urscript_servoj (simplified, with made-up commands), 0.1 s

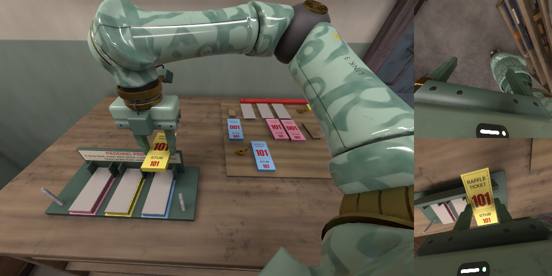R joints 130 32 -97 110 147 -109 151, 463 -114 134, 0 -2 -100, -64 -77 1, 49. L joints -33 76 64 139 146 -136 89, 320 404 58, 0 0 -100, 0 -100 0, 110. Torso joints 197. Base. Head -37 41. Camera 199 -50 387, 60 -45 -66, -60 -80 0
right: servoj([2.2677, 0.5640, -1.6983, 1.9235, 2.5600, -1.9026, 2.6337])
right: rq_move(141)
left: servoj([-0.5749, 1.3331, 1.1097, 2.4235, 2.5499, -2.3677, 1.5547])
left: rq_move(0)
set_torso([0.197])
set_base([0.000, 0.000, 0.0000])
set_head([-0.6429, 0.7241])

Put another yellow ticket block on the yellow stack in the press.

right: servoj([2.2474, 0.3992, -1.6687, 1.8290, 2.5494, -1.8766, 2.6935])
right: rq_move(155)
left: servoj([-0.5751, 1.3312, 1.1161, 2.4237, 2.5572, -2.3723, 1.5568])
set_torso([0.196])
set_base([0.000, 0.000, -0.0001])
